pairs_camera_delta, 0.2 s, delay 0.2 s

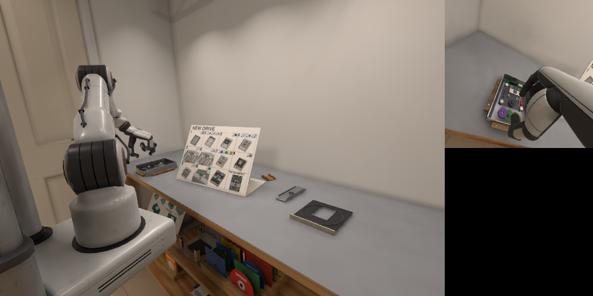R -451 44 1297, 2 95 32, 85 -19 50, 33, tips 22 29 161, 22 105 164, 9 62 105, -14 58 89, -31 58 81. Base. Camera 419, -7 -97 -23

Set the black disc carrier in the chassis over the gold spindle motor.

position x=+37 y=-84 z=-62 rotation rx=-0.8 ry=-0.6 rz=-0.3 grip=+38 thumb thumb_x=-1 thumb_y=-27 thumb_z=+16 index index_x=-1 index_y=+27 index_z=+14 middle middle_x=+0 middle_y=+0 middle_z=+0 ring ring_x=+0 ring_y=-1 ring_z=+4 little little_x=+1 little_y=-2 little_z=+2 | base forward=+0 left=+0 turn_left=+0.0
